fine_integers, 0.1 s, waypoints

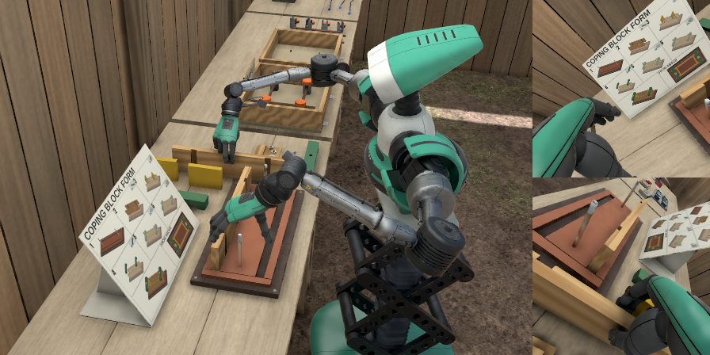R 519 -269 80, 0 0 -100, 24 97 0, 17, tips 15 30 124, 23 62 125, 7 62 125, -10 40 59, -21 40 54. L 497 373 281, 0 0 -100, -97 25 0, 96, tips 15 12 123, 21 -106 124, 4 -106 125, -13 -107 122, -28 -104 102. Base. Camera 526 1413 1148, -6 -82 -56, -100 6 3
51916,-26950,7973,-3835,-31160,25,1670,1461,3020,12404,2326,6164,12526,668,6216,12470,-961,3980,5931,-2119,3960,5417,49730,37318,28114,19188,-24837,-11,9600,1508,1200,12309,2108,-10565,12424,399,-10620,12530,-1253,-10689,12154,-2812,-10438,10222,0,0,0

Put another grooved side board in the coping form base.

51851,-26770,11341,-4012,-31154,85,180,1689,5204,11656,2164,5037,12151,563,5342,12072,-967,4038,5809,-2095,4006,5348,49660,37283,28112,19321,-24742,-25,9600,1508,1200,12309,2108,-10565,12424,399,-10620,12530,-1253,-10689,12154,-2812,-10438,10222,-12,12,0
